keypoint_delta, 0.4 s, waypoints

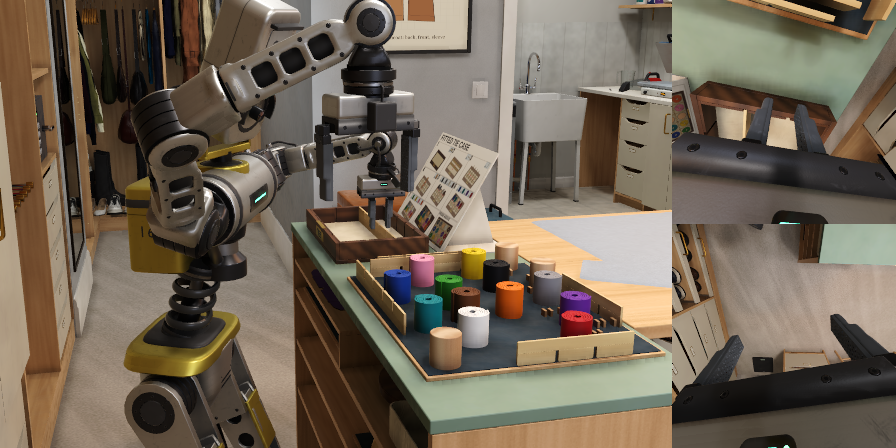R 40 212 1039, -1 100 1, 89 0 46, 110. L 105 491 1949, -2 100 8, -98 0 -22, 28. Base. Camera 602, 0 24 97, 100 1 0

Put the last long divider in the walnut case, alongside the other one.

R502500493500499501503499495 L496500395499500493499501493 B500500500
